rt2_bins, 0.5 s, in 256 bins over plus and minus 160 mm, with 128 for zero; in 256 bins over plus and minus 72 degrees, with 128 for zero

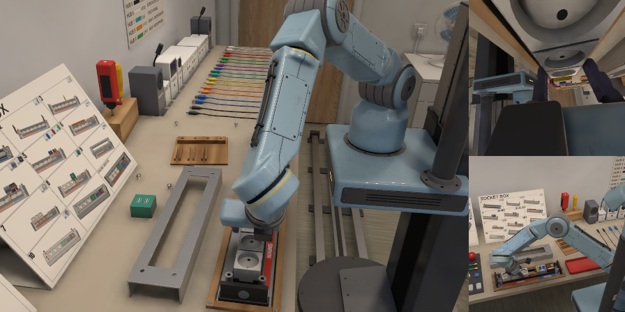R 340 442 896, -2 -50 -86, 100 -3 0, 51. Base. Camera 331 1052 1405, 10 -86 -50, -99 -12 1

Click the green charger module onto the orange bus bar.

0 133 126 163 130 128 128 63 128 128 128
